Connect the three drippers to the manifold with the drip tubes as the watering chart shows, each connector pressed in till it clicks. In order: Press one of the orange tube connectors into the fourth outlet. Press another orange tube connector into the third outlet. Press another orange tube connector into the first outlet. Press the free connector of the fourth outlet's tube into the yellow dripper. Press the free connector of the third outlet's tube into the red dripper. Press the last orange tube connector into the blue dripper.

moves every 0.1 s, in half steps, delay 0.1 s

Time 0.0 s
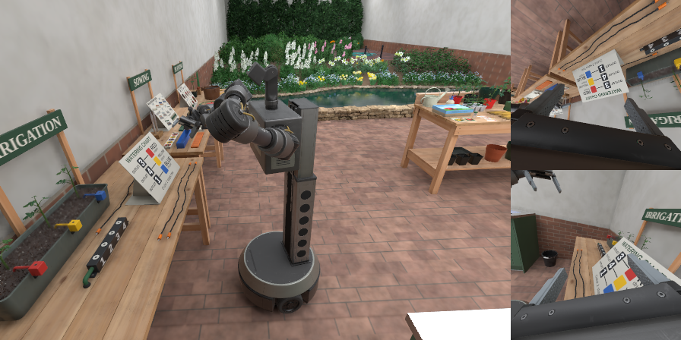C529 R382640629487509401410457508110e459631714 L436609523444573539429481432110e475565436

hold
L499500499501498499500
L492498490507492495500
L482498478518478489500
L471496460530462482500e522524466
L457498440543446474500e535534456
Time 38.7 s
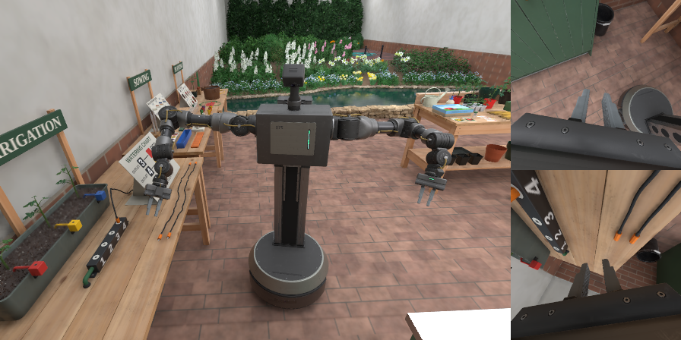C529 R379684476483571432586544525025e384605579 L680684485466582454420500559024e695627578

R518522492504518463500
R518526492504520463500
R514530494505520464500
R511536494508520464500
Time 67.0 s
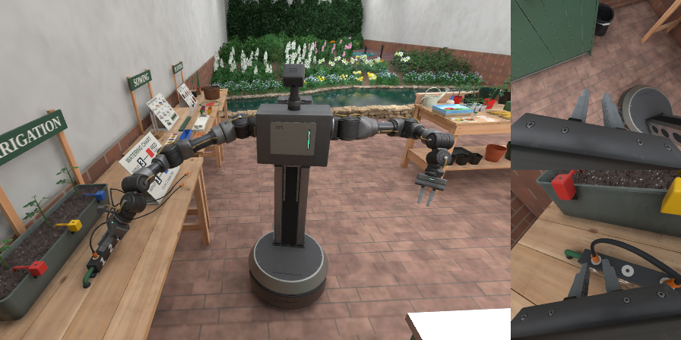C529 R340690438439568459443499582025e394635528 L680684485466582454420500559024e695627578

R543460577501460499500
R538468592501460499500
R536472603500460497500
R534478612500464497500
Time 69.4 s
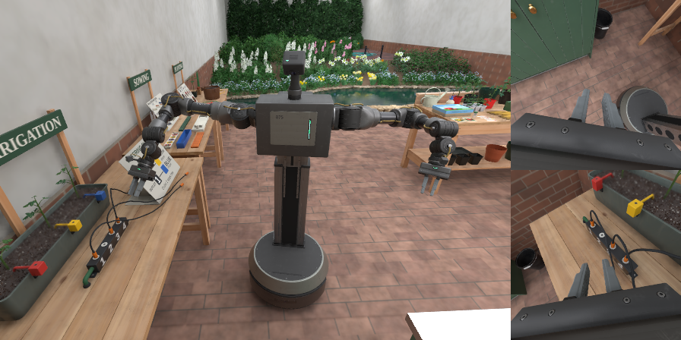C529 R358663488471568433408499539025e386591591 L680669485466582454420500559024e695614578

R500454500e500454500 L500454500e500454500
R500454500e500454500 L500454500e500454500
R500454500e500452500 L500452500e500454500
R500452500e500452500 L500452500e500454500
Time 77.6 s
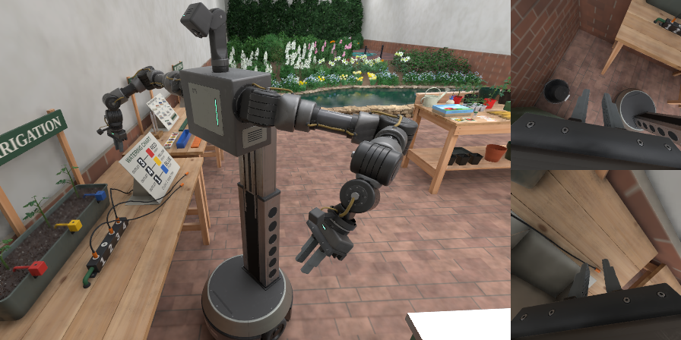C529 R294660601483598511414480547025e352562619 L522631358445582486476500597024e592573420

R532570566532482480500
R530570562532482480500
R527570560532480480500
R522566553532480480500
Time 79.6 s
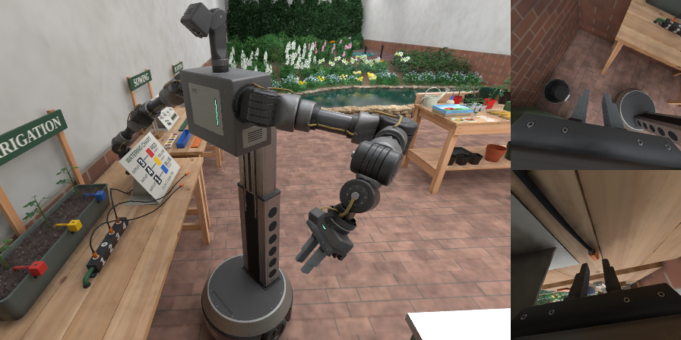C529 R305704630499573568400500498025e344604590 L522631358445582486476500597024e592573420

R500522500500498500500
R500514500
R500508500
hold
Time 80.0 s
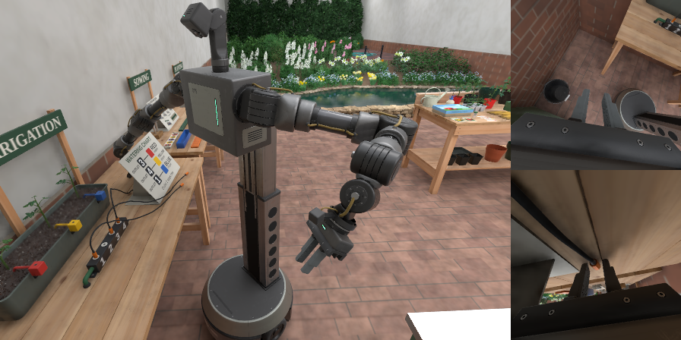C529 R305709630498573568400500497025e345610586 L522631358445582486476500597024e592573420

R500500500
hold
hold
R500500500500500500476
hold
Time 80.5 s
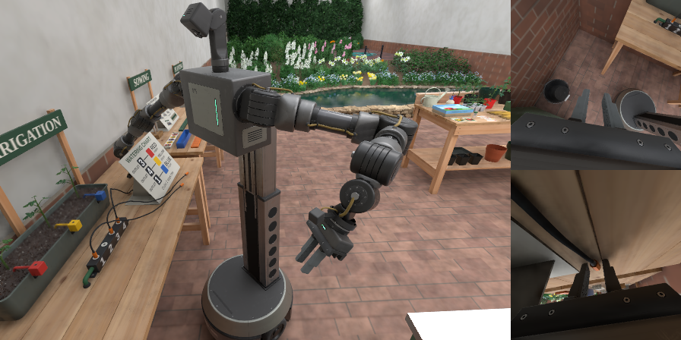C529 R305709630498573568400500497025e345610585 L522631358445582486476500597024e592573420

hold
hold
hold
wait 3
R499482499497500500500
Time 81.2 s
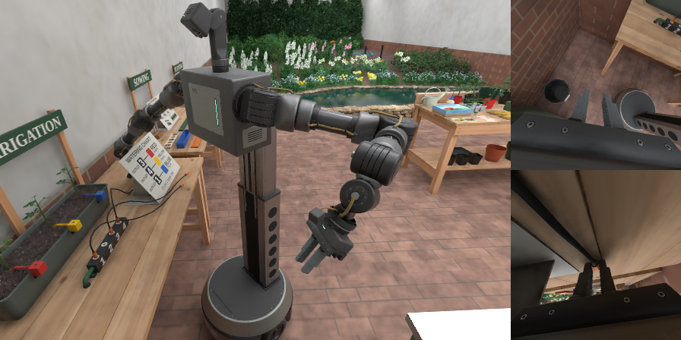C529 R305709630498573568400500497014e345610585 L522631358445582486476500597024e592573420

R498466496493502502500
R497456489482504502500
R495456476469506504500
R490450461462506506500
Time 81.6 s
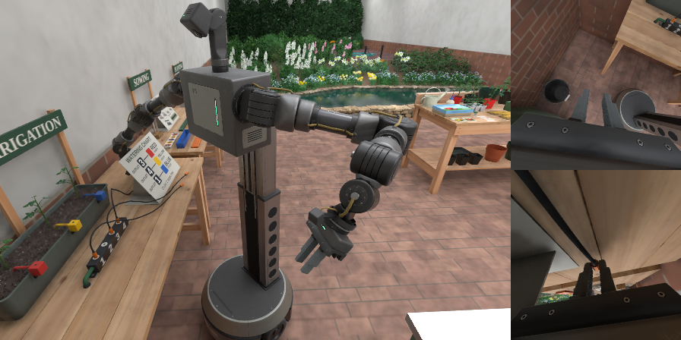C529 R305704628498577564400499498014e344603592 L522631358445582486476500597024e592573420

R485446446461508505500
R481444429461508505500
R478442418461508505500
R478438408461506505500
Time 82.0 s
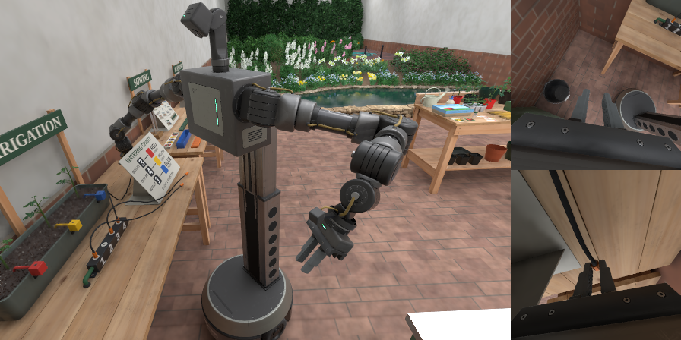C529 R302693618497590543400495504014e345588604 L522631358444582486476500597024e592573420

R481440402461506505500
R482440395463506505500
R483444393463506505500
R486448390465506503500
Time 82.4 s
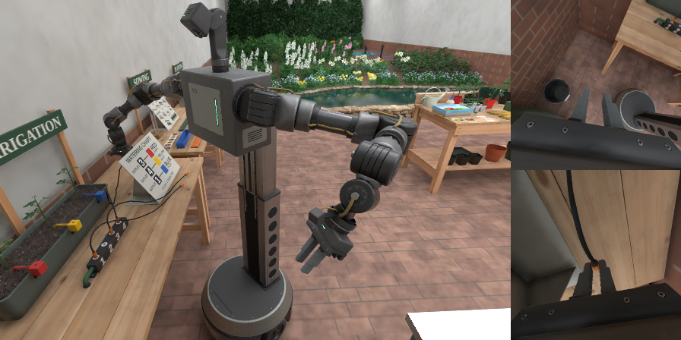C529 R298681599494598518401493509014e346578609 L522631358445582486476500597024e592573420

R489450387465506503500
R492454387468506503500
R494456387469506504500
R497460387469506504500
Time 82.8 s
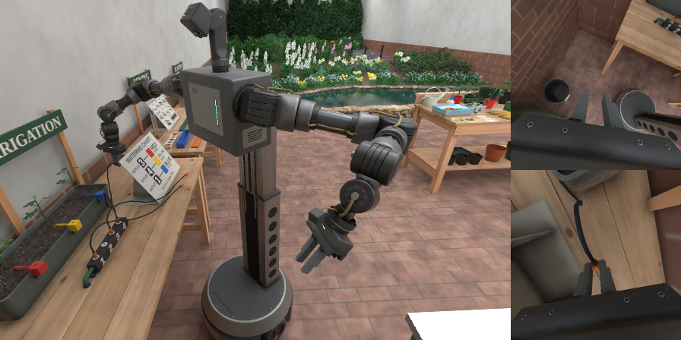C529 R296671577492600496401493515014e346574610 L522631358445582486476500597024e592573420

R501462385468504506500
R503464384468504506500
R507466382468504503500
R510470382468506503500
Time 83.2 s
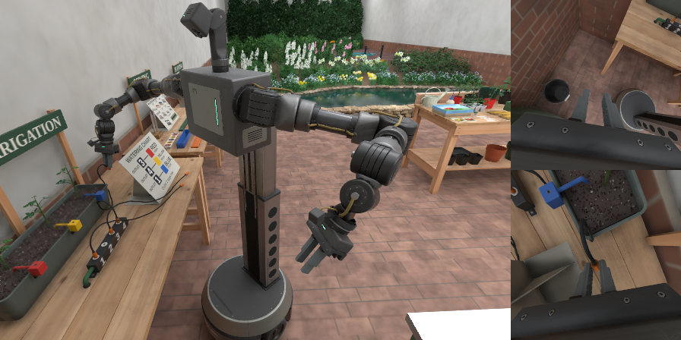C529 R296663554488596475402493520014e346574610 L522631358445582486476500597024e592573420

R511474383469506504500e492510488
R515478382468506506500e492510488
R517478383468504506500e492518485
R520484383466504504500
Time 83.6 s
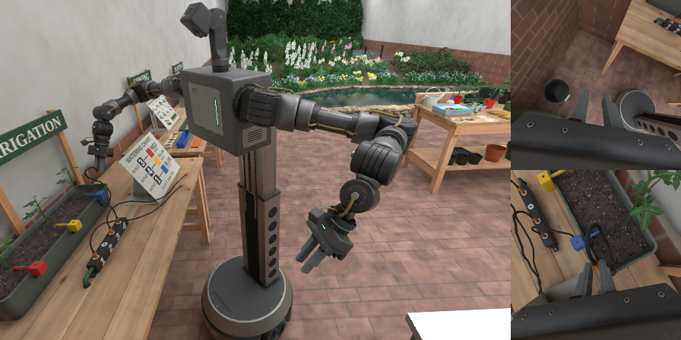C529 R298658530484588456403495526014e344576607 L522631358445582486476500597024e592573420

R523486383466506504500
R527492384466506504500
R527494387471506506500
R531502388479504502500
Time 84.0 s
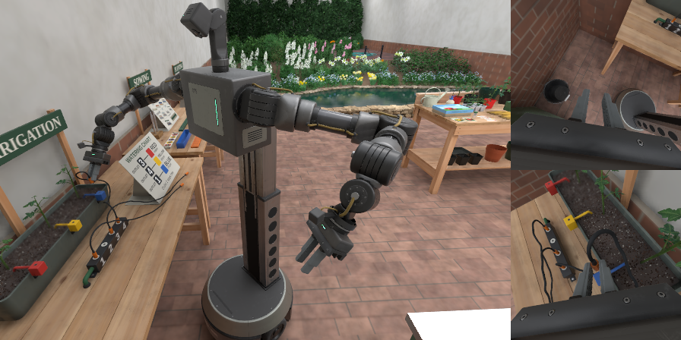C529 R302655507479576438405498530014e343583603 L522631358445582486476500597024e592573420

R534506391487502502500
R536514395
R537520396
R535528396
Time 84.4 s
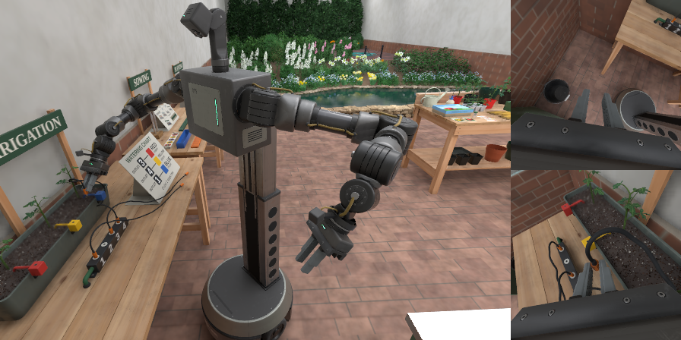C529 R309656484477568431405500532014e340595592 L522631358445582486476500597024e592573420

R531534401
R519532425
R509526454
R502512480
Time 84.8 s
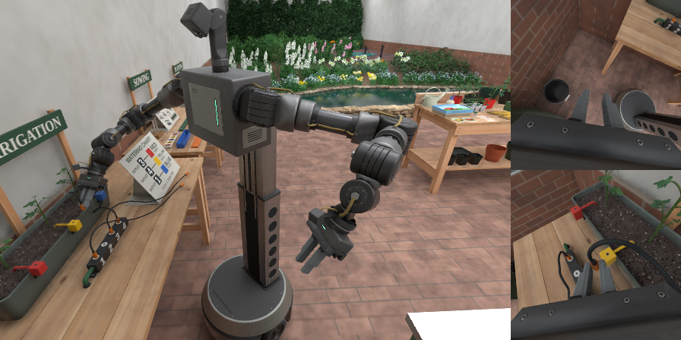C529 R315662465477568431405500532014e339606576 L522631358445582486476500597024e592573420

hold
hold
R500500500
hold
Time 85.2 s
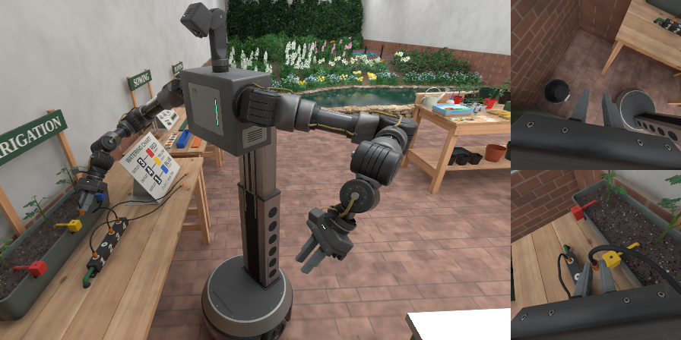C529 R315664463477568431405500532014e339607573 L522631358445582486476500597024e592573420

hold
hold
hold
hold
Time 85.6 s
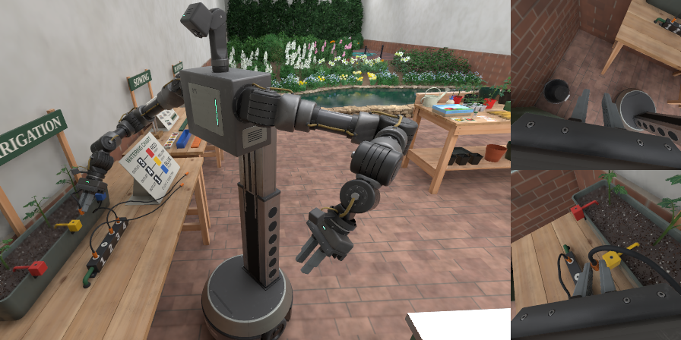C529 R315664463477568431405500532014e339607573 L522631358445582486476500597024e592573420

hold
hold
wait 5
R481502494
R461506486
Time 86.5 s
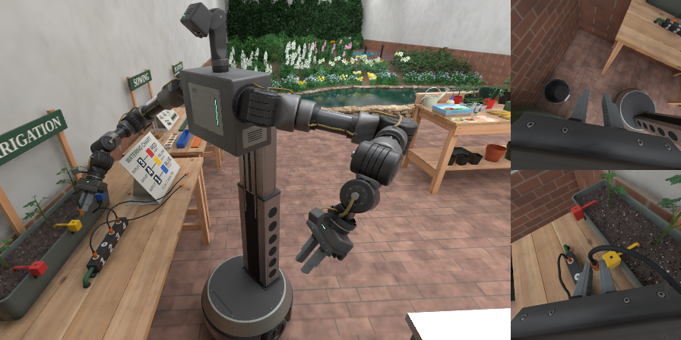C529 R315664463477568431405500532014e339607573 L522631358445582486476500597024e592573420

R455510484
R462514485
R471518490501500501500
R480518492
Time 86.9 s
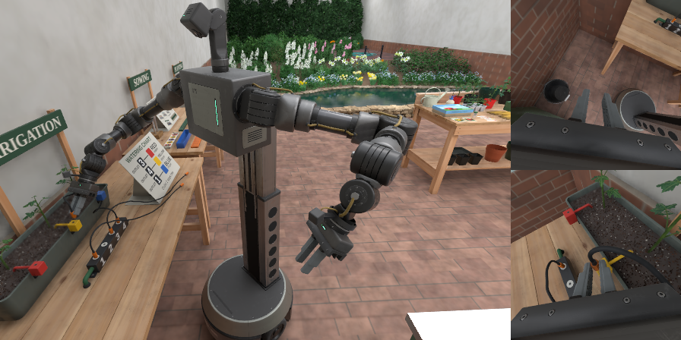C529 R306667460477568431405500532014e338608569 L522631358445582486476500597024e592573420

R490516496
R496512499
R500514500
R500516500
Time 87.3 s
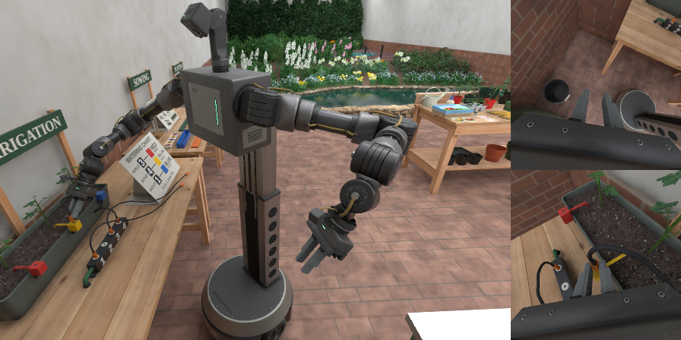C529 R304670459477569431405499532014e338609566 L522631358445582486476500597024e592573420

R500518500
R500522500
R500526500
R500528500
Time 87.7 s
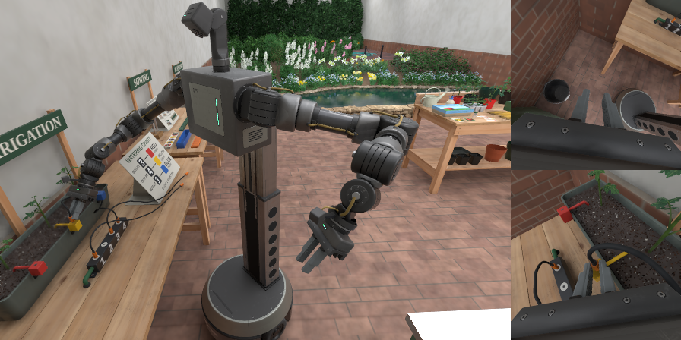C529 R304671459476568430405499532014e339610566 L522631358444582486476500597024e592573420

R500528500
R500524500
hold
hold
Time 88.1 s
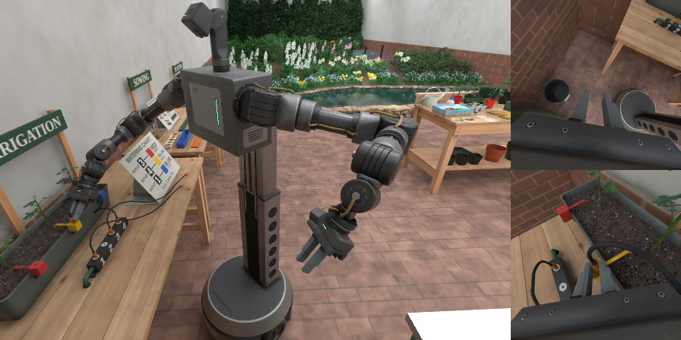C529 R304672459476567430405499532014e339611566 L522631358444582486476500597024e592573420

R500510500
R500498500
R500496500
hold
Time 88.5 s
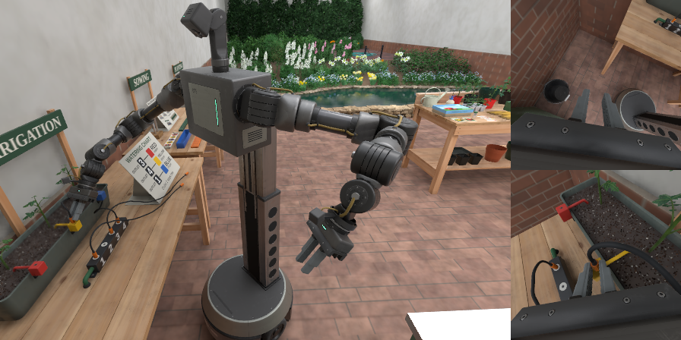C529 R304672459477569431405500532014e339610566 L522631358445582486476500597024e592573420

hold
R500496500500500500510
hold
hold
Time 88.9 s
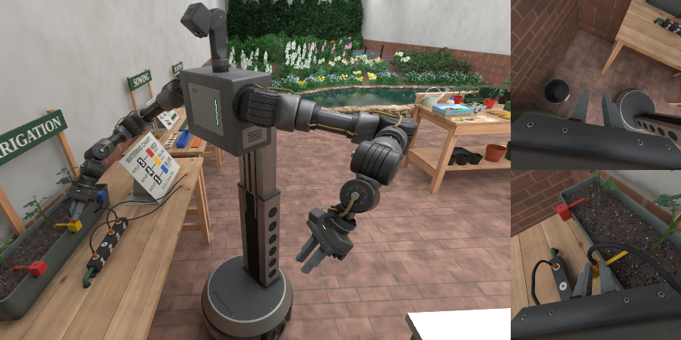C529 R304672459477569431405500532018e339610565 L522631358445582486476500597024e592573420

hold
hold
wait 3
R500500503
hold
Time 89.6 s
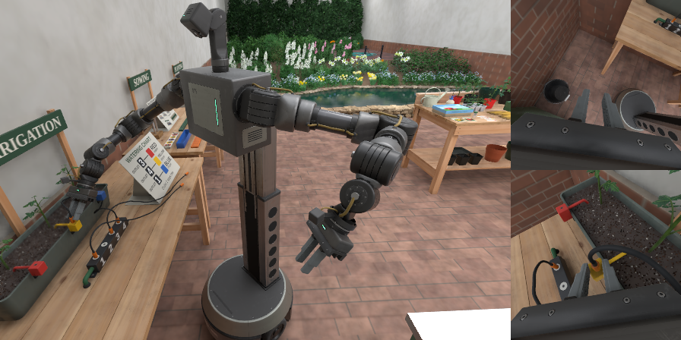C529 R304672459477569431405500532024e339610565 L522631358445582486476500597024e592573420

hold
hold
R506486514
R513468531
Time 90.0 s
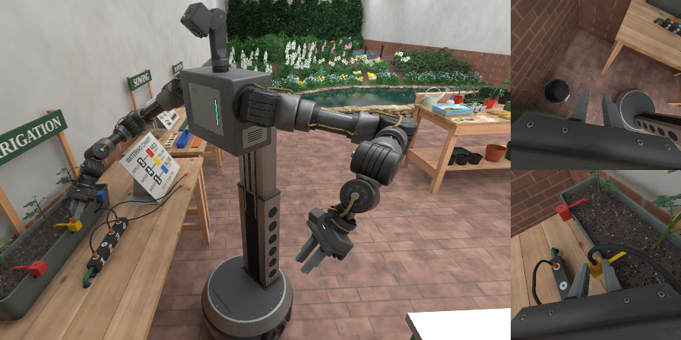C529 R305671460477569431405500532024e339609567 L522631358445582486476500597024e592573420

R524446551
R533430562
R541420565
R545420560
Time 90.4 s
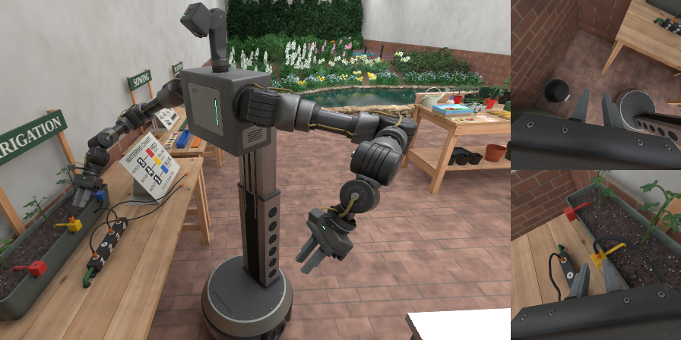C529 R310660470476569431405499532024e338604577 L522631358445582486476500597024e592573420

R549420556
R552418553
R555416550
R555420544
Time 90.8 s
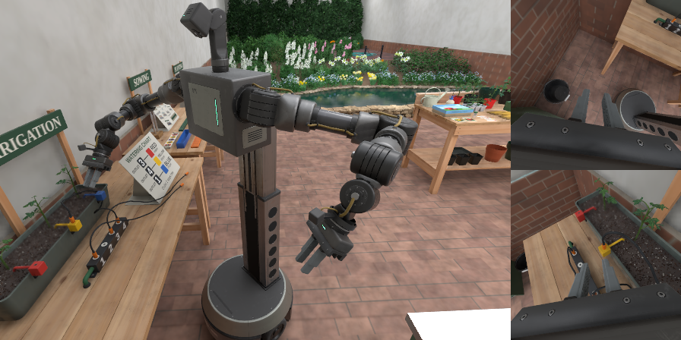C529 R320644481476569431405499532024e338593590 L522631358445582486476500597024e592573420

R544438532
R529458521
R513480509
R504494501
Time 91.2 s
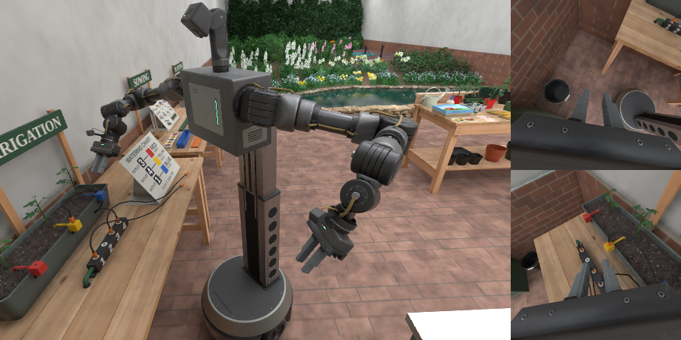C529 R328633487476569431405499532024e339584597 L522631358444582486476500597024e592573420

hold
R500500500
hold
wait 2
L499500499
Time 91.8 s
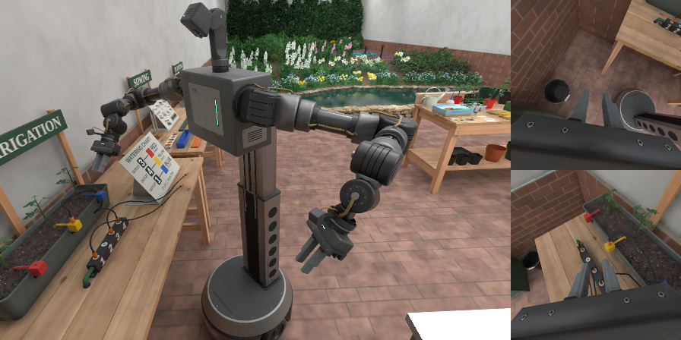C529 R328632487477569431405500532024e339583597 L522631358445582486476500597024e592573420

L491502495498504496500
L484502491495508493500
L472504486495512490500e487476461
L461508484494516489500e480470447
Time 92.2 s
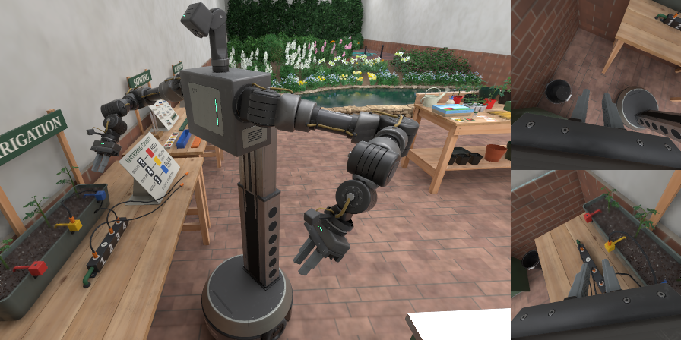C529 R328632487477569431405500532024e339583597 L520631357447583487480503598024e591572417

L448514483492520485500e471466433
L436520485491526483500e461466421
L423528490491530483500e450466412
L412536499492532485500e440470408
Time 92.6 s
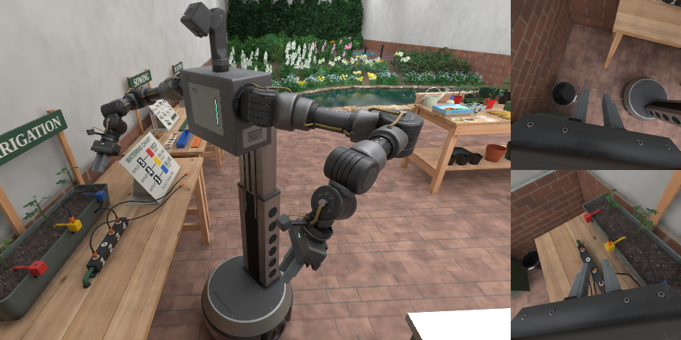C529 R328632487477569431405500532024e339583597 L509634353454588490496509600024e586566405

L399544511491534486500e429482403
L387554527492538488500e415494404
L382566544495540490500
L379574565500540494500
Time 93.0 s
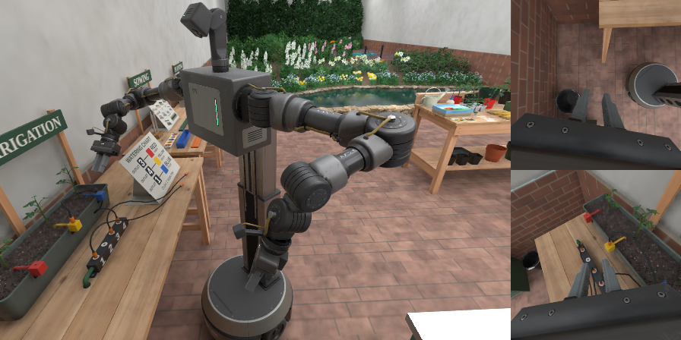C529 R328632487477569431405500532024e339583597 L488644356460592496522514597024e571562386

L378578587501540499500
L382582609504538501500e385550433
L390582630506536503500e383564445
L401576645510534504500e386574459
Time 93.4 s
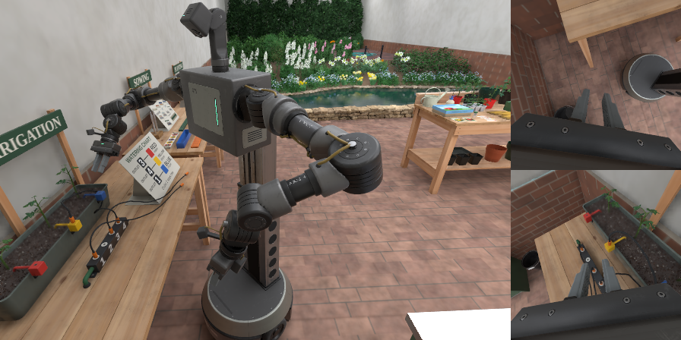C529 R328632487477569431405500532024e339583597 L461663378462592510550511586024e543571366

L411568654513532506500
L424560658516526509500
L438550660516522509500
L449536654516520509500
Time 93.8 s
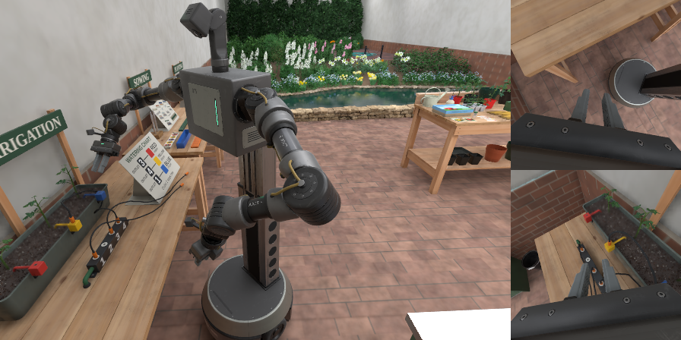C529 R328632487477569431405500532024e339583597 L446674406462589525564506577024e526583363

L460524642516516509500
L471516627516512506500
L480510606514510505500
L484506583512508505500
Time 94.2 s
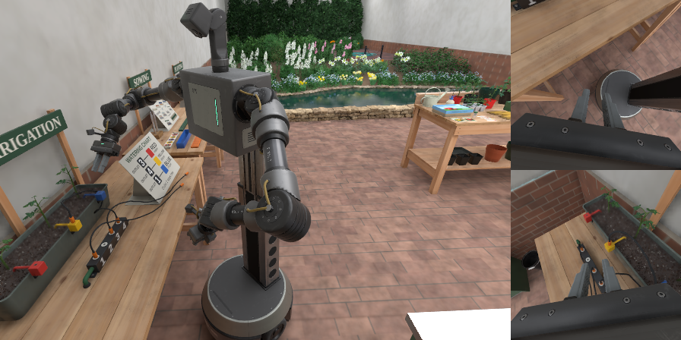C529 R328632487477569431405500532024e339583597 L439679434461584538572502570024e511599366

L490504561507506504500
L495502536
L498498514501500501500
hold
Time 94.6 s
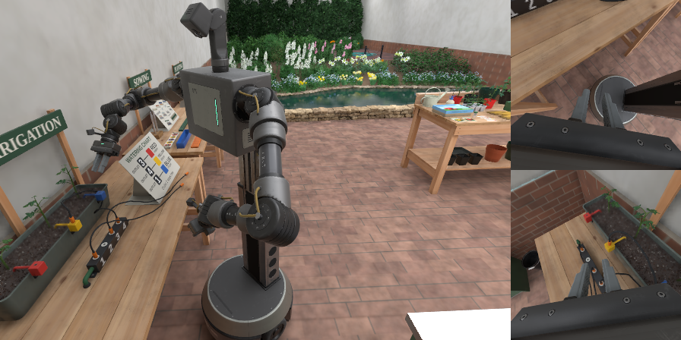C529 R328632487477569431405500532024e339583597 L437680445460581543574500567024e505606369

L501500499
Le497494497
hold
B498500500
